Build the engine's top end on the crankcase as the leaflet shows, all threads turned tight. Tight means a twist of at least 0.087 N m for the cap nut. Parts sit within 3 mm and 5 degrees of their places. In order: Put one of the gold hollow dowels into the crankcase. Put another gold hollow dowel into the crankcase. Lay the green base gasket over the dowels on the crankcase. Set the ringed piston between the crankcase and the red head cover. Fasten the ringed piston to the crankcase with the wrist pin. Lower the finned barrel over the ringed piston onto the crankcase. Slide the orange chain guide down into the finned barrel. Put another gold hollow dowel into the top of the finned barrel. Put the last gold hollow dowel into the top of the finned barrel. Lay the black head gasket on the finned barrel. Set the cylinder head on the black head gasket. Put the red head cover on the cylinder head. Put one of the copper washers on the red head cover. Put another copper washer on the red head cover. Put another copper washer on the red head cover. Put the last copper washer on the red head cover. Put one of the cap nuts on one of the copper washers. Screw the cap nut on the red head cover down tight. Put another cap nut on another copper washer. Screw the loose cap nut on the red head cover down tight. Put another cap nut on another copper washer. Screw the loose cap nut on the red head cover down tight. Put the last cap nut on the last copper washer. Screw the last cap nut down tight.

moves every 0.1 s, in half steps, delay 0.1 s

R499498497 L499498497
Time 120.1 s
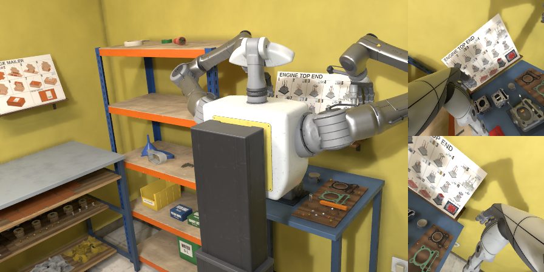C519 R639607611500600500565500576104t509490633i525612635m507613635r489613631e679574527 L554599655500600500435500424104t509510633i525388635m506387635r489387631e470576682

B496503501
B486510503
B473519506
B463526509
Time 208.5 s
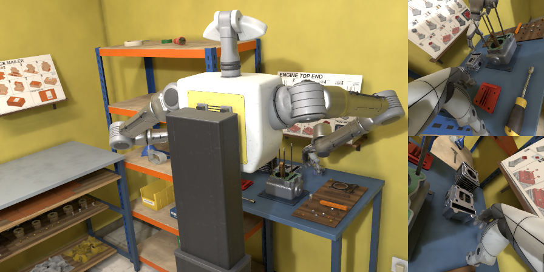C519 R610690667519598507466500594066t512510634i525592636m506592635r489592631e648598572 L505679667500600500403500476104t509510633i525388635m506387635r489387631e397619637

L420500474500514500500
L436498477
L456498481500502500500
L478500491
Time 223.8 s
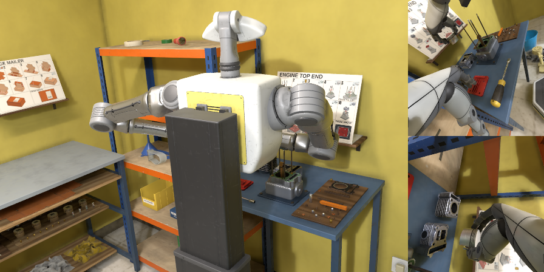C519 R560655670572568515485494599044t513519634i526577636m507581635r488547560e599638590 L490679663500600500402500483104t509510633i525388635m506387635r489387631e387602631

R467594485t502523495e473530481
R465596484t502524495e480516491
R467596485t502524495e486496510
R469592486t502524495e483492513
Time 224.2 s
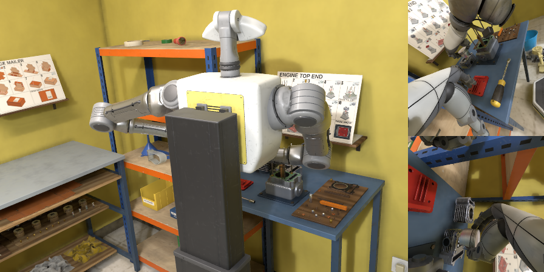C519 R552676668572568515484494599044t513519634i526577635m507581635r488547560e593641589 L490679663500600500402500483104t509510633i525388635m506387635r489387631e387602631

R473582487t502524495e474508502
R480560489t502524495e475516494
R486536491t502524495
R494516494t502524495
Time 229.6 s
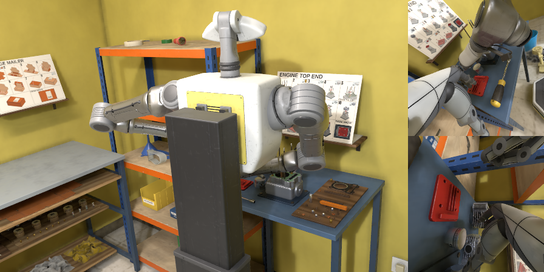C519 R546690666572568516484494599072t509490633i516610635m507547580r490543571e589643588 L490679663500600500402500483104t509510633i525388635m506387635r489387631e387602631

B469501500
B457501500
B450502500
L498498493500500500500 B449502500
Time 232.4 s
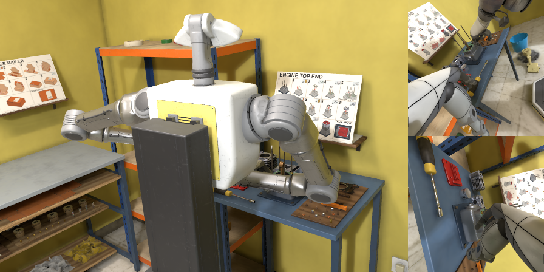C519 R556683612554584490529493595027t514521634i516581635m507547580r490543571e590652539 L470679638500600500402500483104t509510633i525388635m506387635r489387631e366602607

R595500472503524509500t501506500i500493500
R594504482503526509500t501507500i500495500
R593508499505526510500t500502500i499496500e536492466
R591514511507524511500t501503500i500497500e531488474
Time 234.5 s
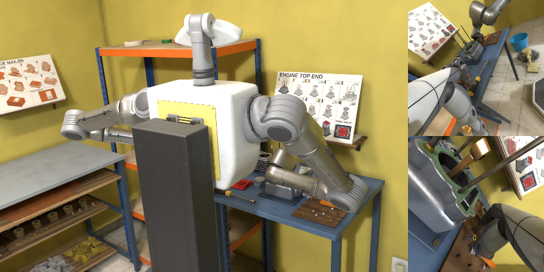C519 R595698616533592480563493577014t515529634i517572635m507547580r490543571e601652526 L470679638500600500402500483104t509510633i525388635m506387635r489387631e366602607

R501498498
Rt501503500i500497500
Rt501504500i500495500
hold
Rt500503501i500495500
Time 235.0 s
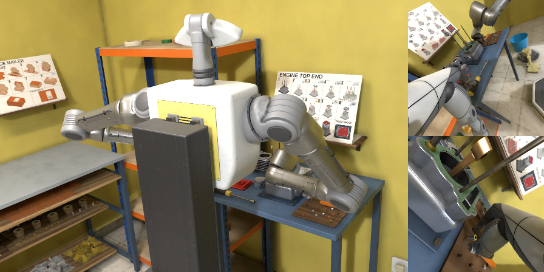C519 R595698616533592481563493577009t516532634i517568636m507547580r490543571e601652526 L470679638500600500402500483104t509510633i525388635m506387635r489387631e366602607

Rt500503501i500495500
Rt500503500i500495500
Rt501506500i501495500
Rt501506500i501494500
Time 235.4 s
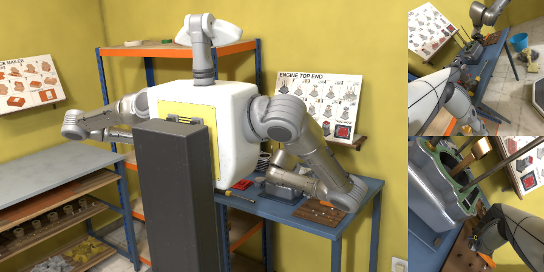C519 R595697616533592481563493577003t516535635i517563636m507547580r490543571e601652526 L470679638500600500402500483104t509510633i525388635m506387635r489387631e366602607

Rt500502499i500497499
Rt500505498i501493497m500500498r500500499
Rt500507497i501492496m500500496r500500497
Rt501509498i501492498
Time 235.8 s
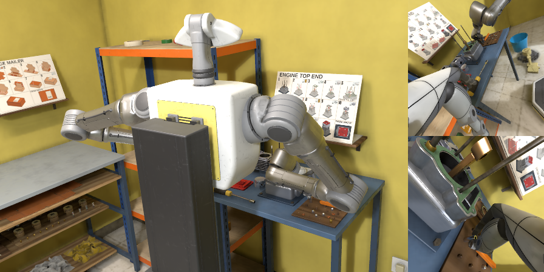C519 R595697616533592481563493577002t516536634i517561635m507547579r490543570e601652526 L470679638500600500402500483104t509510633i525388635m506387635r489387631e366602607

Rt501509498m500500497r500500497
Rt501509498m500500497r500500497
Rt501508498m500500497r500500497
hold
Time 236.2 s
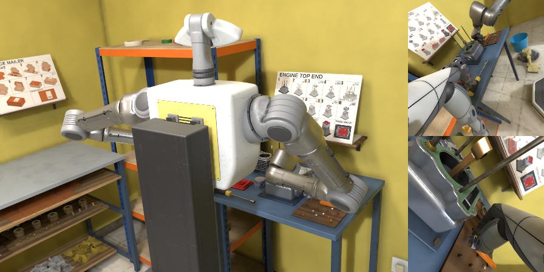C519 R595697616533592481563493577001t516537635i517562636m507547575r490543566e601652526 L470679638500600500402500483104t509510633i525388635m506387635r489387631e366602607

Rt500507498m500500497r500501497
R501492498t501512496i502487495m500500497
R501480498t501516495i503483494m500500497
R501470496t501516494i503483493m500501497r500501498e511488506
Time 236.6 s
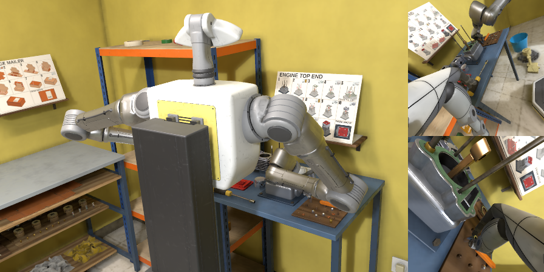C519 R595696616533592481563493577000t516537634i517560636m507547571r490544563e601651526 L470679638500600500402500483104t509510633i525388635m506387635r489387631e366602607

R501464498t502517494
R501468498503500505500t501514496i502487495m500501498
R498474499508502509500t501511496i502491496r499501499
R498480499513504513500t499496502i499505502m500499511r500498510
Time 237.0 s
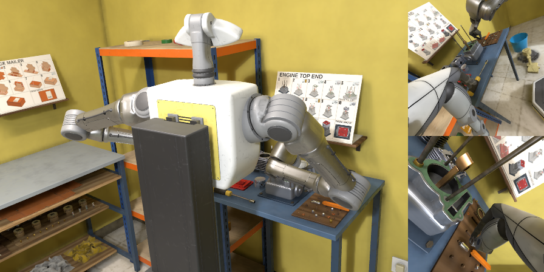C519 R595690616531593482564494577000t517543633i518554634m507549569r489545561e603650526 L470679638500600500402500483104t509510633i525388635m506387635r489387631e366602607

R500486500509502511500t500499502i500501502r500498510
Rt500501501
Rt501505500
Rt500503499i500496499
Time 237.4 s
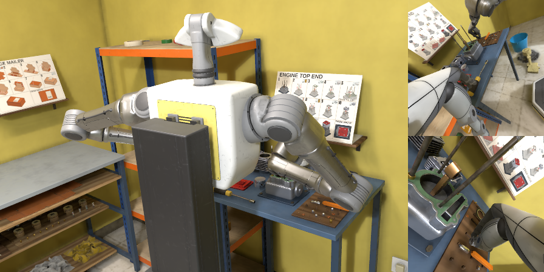C519 R594688616525596486565494576000t517543635i518557636m507547580r489543571e604650524 L470679638500600500402500483104t509510633i525388635m506387635r489387631e366601607

R504500495503500503500t500500499i500499499
R507502492506498508500t499494500i499508501
R513506485511498516500t498490500i499510500
R519510481515498524500t498491500i498514501
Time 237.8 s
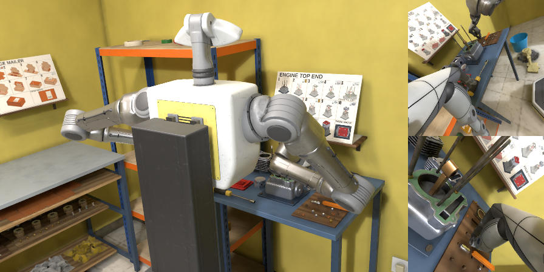C519 R596689615519598491565494576000t516538635i518560637m507547580r489543571e605651519 L470679638500600500402500483104t509510633i525388635m506387635r489387631e366601607

R522514478519496527500i498514500
R522512478519496527500i499507499
R524512478520496528500
R524514478520496528500t500499500e517492430
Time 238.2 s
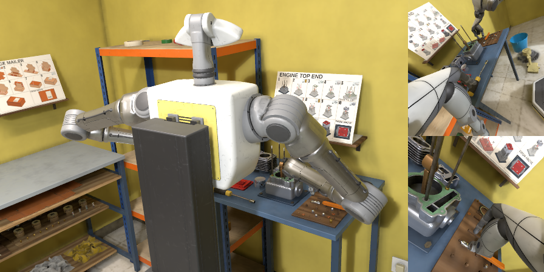C519 R600692612499600504563497577011t515532634i516570636m507548580r489543571e608651504 L470679638500600500402500483104t509510633i525388635m506387635r489387631e366601607

R524516478520496530500
R524516478520496530500
R522516478520496528500
R521514480519496525500
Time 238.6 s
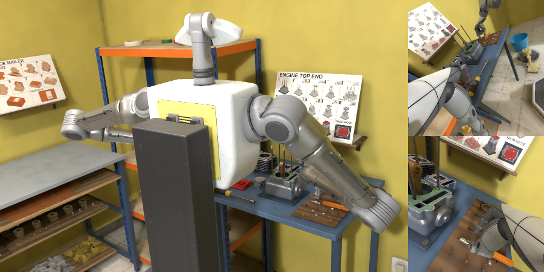C519 R603695608477596518561499579011t515531634i516570635m507548580r489543571e611649490 L470679638500600500402500483104t509510633i525388635m506387635r489387631e366601607

R518510483515498520500
R512504489508500513500
R504504493506500508500
R501502496
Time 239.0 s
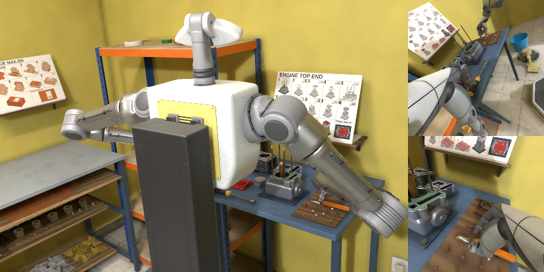C519 R606697606467591525560500580012t515531634i516570635m507548580r489543571e611648484 L470679638500600500402500483104t509510633i525388635m506387635r489387631e366601607

hold
hold
R501500496
hold
R501498498
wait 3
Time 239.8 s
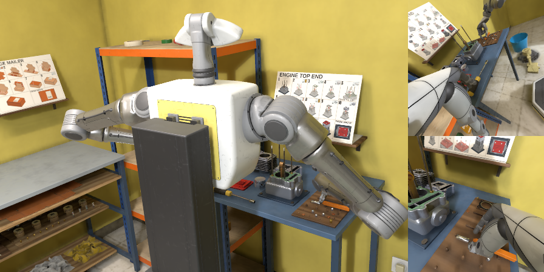C519 R606697606467591525560500580012t515531634i516570635m507548580r489543571e611648484 L470679638500600500402500483104t509510633i525388635m506387635r489387631e366601607

R489508507
R479518514
R479518514
R484516510
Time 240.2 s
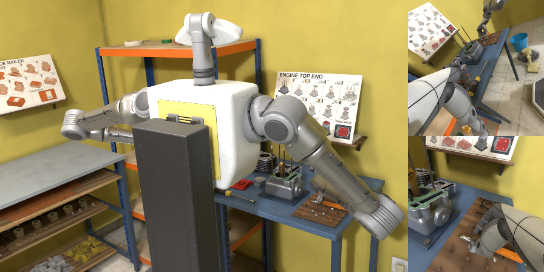C519 R603700609467591525560500580012t515531634i516570635m507548580r489543571e608651487 L470679638500600500402500483104t509510633i525388635m506387635r489387631e366601607

R490516505
R494514500
hold
R499504497
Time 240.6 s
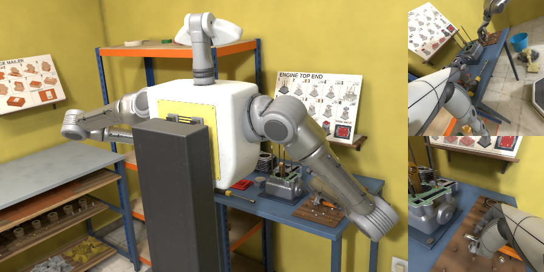C519 R601703610467591525560500580011t515532634i516570635m507548580r489543571e607653488 L470679638500600500402500483104t509510633i525388635m506387635r489387631e366601607

Rt500501500i500499500
Rt501504500i501496500
hold
Rt501505500i500496500
Rt501506500i500496500
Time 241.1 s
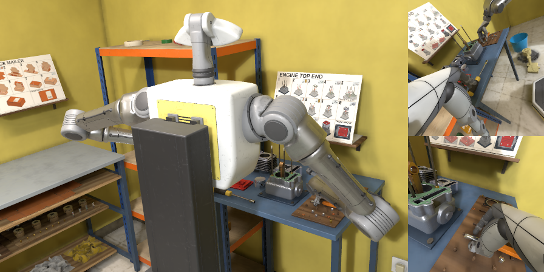C519 R601702610466591525560500580008t516532635i517567635m507547580r489543571e607652488 L470679638500600500402500483104t509510633i525388635m506387635r489387631e367601607

Ri500496500
Rt501507499i500495500
Rt501508499i500495500
Rt502509499i501495500
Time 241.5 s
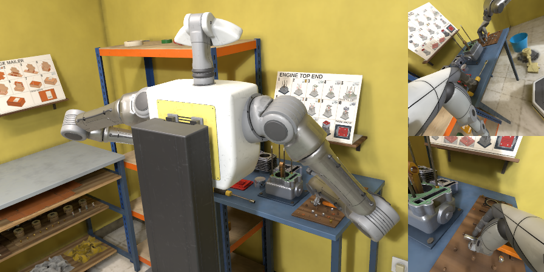C519 R601702610466591525560500580005t516533635i517562636m507547580r489543571e607652488 L470679638500600500402500483104t509510633i525388635m506387635r489387631e367602607

Ri501495500
Rt501508499i500499500
Rt501509497i500496498r500500499
Rt502511497i501494498m500500496r500500497
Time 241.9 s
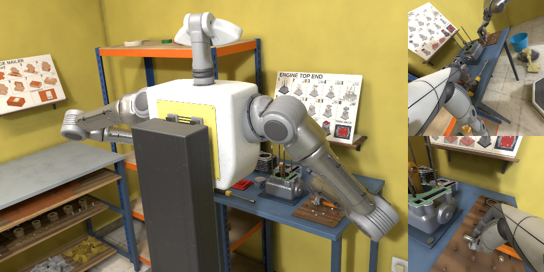C519 R601702610466591525560500580003t516534636i518559636m507547580r489543571e607652488 L470679638500600500402500483104t509510633i525388635m506387635r489387631e367602607

Rt502513497i501493498
Rt502512497r500500497
Rm500500497r500500497
Rm500500497r500500497
